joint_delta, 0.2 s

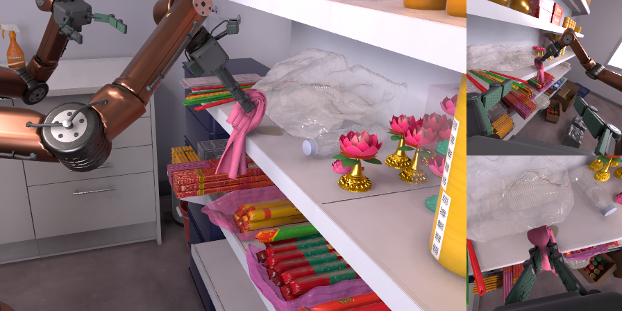R joints 78 43 -23 73 -133 96 26, 798 -213 1154, 61 1 -79, 1 -100 0, 12. L joints 41 54 15 116 -81 76 -14, 515 176 1263, 50 -81 -30, -86 -51 -7, 138. Torso joints 359. Camera 412 -1279 1491, 29 87 -39, 95 -31 1

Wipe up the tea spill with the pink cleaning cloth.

R502477488432479440471495 L500500500500501500499500
